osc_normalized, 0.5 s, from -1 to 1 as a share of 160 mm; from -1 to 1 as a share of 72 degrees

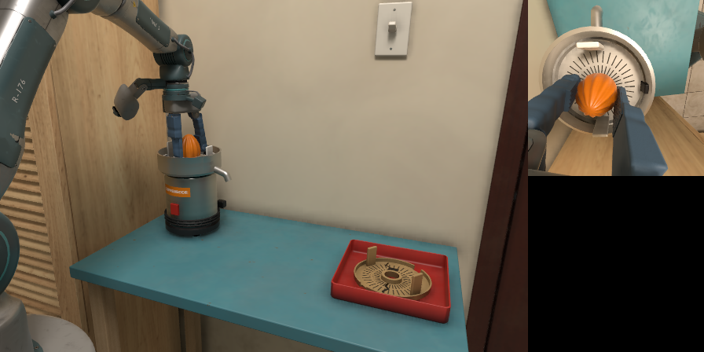R 638 7 214, 0 -1 -100, -86 51 -1, 55. Camera -249 -461 439, 92 26 -28, 27 -96 0

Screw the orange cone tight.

[0.061, 0.057, 0.000, 0.003, -0.001, -0.408, -0.53]
